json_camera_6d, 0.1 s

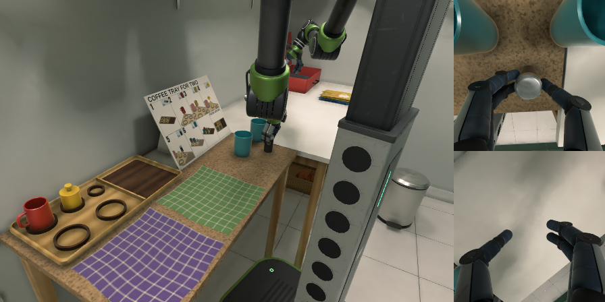R 344 -427 1546, -5 70 71, 89 -29 35, 56, tips 0 -37 145, 12 36 147, -12 36 147. L 186 -52 1234, -16 83 54, 60 -35 72, 31, tips 0 24 145, 12 -24 147, -12 -24 146. Base. Camera 592, 5 -88 -47
{"right": {"position": [0.344, -0.427, 1.546], "rotation": [-0.455, -0.650, 0.609, 0.889, -0.294, 0.351], "gripper": 0.056, "thumb": [0.000, -0.037, 0.145], "index": [0.012, 0.036, 0.147], "middle": [-0.012, 0.036, 0.147]}, "left": {"position": [0.186, -0.052, 1.234], "rotation": [-0.784, -0.439, 0.439, 0.600, -0.354, 0.717], "gripper": 0.031, "thumb": [0.000, 0.024, 0.145], "index": [0.012, -0.024, 0.147], "middle": [-0.012, -0.024, 0.146]}, "base": [0.000, 0.000, 0.000]}

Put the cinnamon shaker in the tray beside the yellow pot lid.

{"right": {"position": [0.344, -0.427, 1.546], "rotation": [-0.455, -0.650, 0.609, 0.889, -0.294, 0.351], "gripper": 0.056, "thumb": [0.000, -0.038, 0.145], "index": [0.012, 0.035, 0.147], "middle": [-0.012, 0.035, 0.147]}, "left": {"position": [0.186, -0.069, 1.223], "rotation": [-0.787, -0.437, 0.436, 0.597, -0.355, 0.720], "gripper": 0.016, "thumb": [0.000, 0.014, 0.142], "index": [0.012, -0.014, 0.144], "middle": [-0.012, -0.016, 0.144]}, "base": [0.000, 0.000, 0.000]}
